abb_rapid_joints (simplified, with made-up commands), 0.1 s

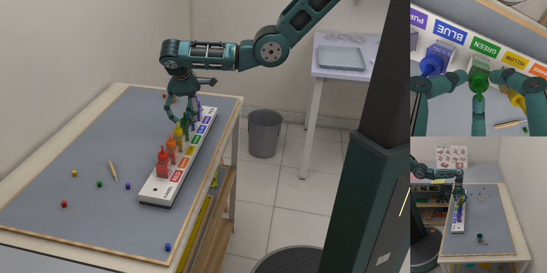R joints -56 31 60 -37 -99 -79, 380 344 117, -3 3 -100, -68 73 5, 34, tips 0 -26 152, 22 13 152, -22 13 152. Torso joints 824. Base. Camera -580 732 706, 76 -36 -54, -43 -90 -1
MoveAbsJ [-56.3,30.9,59.6,-36.6,-98.6,-79.4], v10, fine, tool0;
g_MoveTo 34.4;
Set_thumb [0.0,-26.1,152.2];
Set_index [21.8,12.6,152.2];
Set_middle [-21.9,12.6,152.0];
Set_torso [824.4];
Set_base [0.0,0.0,0.0];

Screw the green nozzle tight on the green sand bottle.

MoveAbsJ [-56.3,31.1,59.2,-36.6,-98.8,-79.0], v20, fine, tool0;
g_MoveTo 26.7;
Set_thumb [0.0,-21.9,152.2];
Set_index [17.8,10.6,152.2];
Set_middle [-19.4,11.1,152.0];
